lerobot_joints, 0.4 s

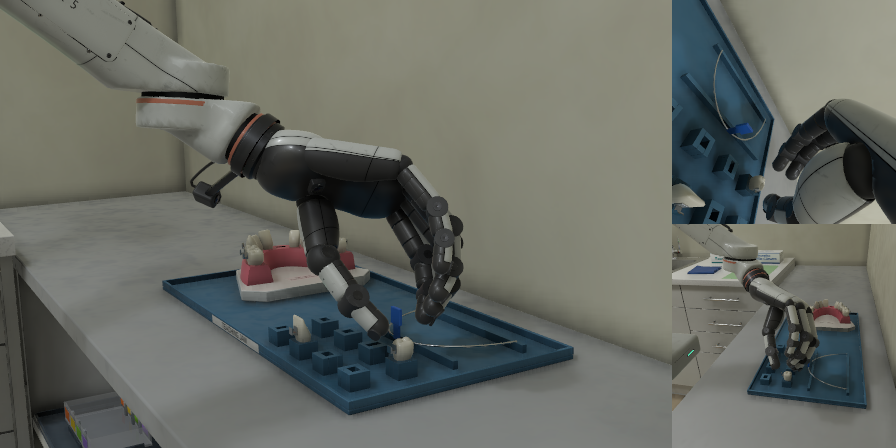R joints -3 0 127 -93 43 55, 593 -133 929, 3 -59 -81, 98 -16 15, 31, tips 21 40 176, 30 92 178, 6 93 178, -17 93 173, -39 96 155. Torso joints 406. Base. Camera 154 -773 1159, 49 85 -19, 86 -51 -2
{"j1.pos": -3.3, "j2.pos": 0.1, "j3.pos": 127.2, "j4.pos": -93.0, "j5.pos": 43.5, "j6.pos": 55.0, "grip.pos": 23, "thumb_x.pos": 21.4, "thumb_y.pos": 40.2, "thumb_z.pos": 176.3, "index_x.pos": 30.1, "index_y.pos": 92.4, "index_z.pos": 177.9, "middle_x.pos": 5.7, "middle_y.pos": 92.8, "middle_z.pos": 178.1, "ring_x.pos": -17.5, "ring_y.pos": 93.0, "ring_z.pos": 172.5, "little_x.pos": -39.4, "little_y.pos": 95.8, "little_z.pos": 155.3, "t1.pos": 405.8, "forward.pos": 0.0, "left.pos": 0.0, "turn_left.pos": 0.0}

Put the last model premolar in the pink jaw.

{"j1.pos": -3.3, "j2.pos": 2.0, "j3.pos": 128.3, "j4.pos": -97.1, "j5.pos": 43.0, "j6.pos": 60.2, "grip.pos": 23, "thumb_x.pos": 21.6, "thumb_y.pos": 40.5, "thumb_z.pos": 176.4, "index_x.pos": 30.0, "index_y.pos": 91.9, "index_z.pos": 177.7, "middle_x.pos": 5.7, "middle_y.pos": 92.9, "middle_z.pos": 178.0, "ring_x.pos": -17.4, "ring_y.pos": 92.9, "ring_z.pos": 172.5, "little_x.pos": -39.4, "little_y.pos": 95.8, "little_z.pos": 155.3, "t1.pos": 405.8, "forward.pos": -0.1, "left.pos": 0.0, "turn_left.pos": 0.0}
